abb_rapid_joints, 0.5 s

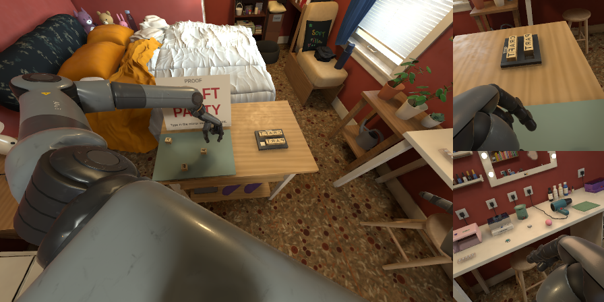R joints 4 138 -17 144 -130 64 10, 420 -409 1079, 76 -4 -65, -10 -99 -6, 96, tips 17 -13 122, 29 106 123, 6 107 125, -18 107 121. L joints 36 83 -59 108 108 -48 -10, 463 285 879, -43 -16 -89, -75 61 25, 21, tips 17 -21 123, 26 -72 125, 6 -44 75, -13 -40 67. Torso joints 708. Base. Head 27 58. Camera 112 32 1448, 48 25 -84, 46 -89 0
T_ROB_R: MoveAbsJ [4.2,137.7,-16.9,143.7,-129.7,64.4,10.5], vmax, fine, tool0;
T_ROB_R: g_MoveTo 96.0;
T_ROB_R: Set_thumb [16.8,-12.7,121.9];
T_ROB_R: Set_index [29.1,106.0,123.5];
T_ROB_R: Set_middle [5.6,107.0,124.6];
T_ROB_R: Set_ring [-18.0,106.8,121.1];
T_ROB_L: MoveAbsJ [36.3,83.4,-58.5,108.0,107.6,-48.3,-9.7], vmax, fine, tool0;
T_ROB_L: g_MoveTo 20.7;
T_ROB_L: Set_thumb [17.0,-20.6,123.2];
T_ROB_L: Set_index [25.8,-72.1,125.0];
T_ROB_L: Set_middle [5.6,-43.5,74.5];
T_ROB_L: Set_ring [-13.1,-40.4,66.7];
Set_torso [707.7];
Set_base [0.0,0.0,0.0];
Set_head [27.5,57.5];

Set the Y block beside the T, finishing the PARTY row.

T_ROB_R: MoveAbsJ [4.2,137.8,-17.0,143.7,-129.7,64.4,10.5], vmax, fine, tool0;
T_ROB_L: MoveAbsJ [30.3,78.2,-51.9,91.7,127.4,-62.1,-44.0], vmax, fine, tool0;
T_ROB_L: g_MoveTo 20.4;
T_ROB_L: Set_thumb [17.1,-20.7,123.2];
T_ROB_L: Set_index [25.7,-72.1,125.0];
T_ROB_L: Set_middle [5.6,-43.7,74.2];
T_ROB_L: Set_ring [-13.3,-40.6,66.5];
Set_base [0.0,0.1,0.0];
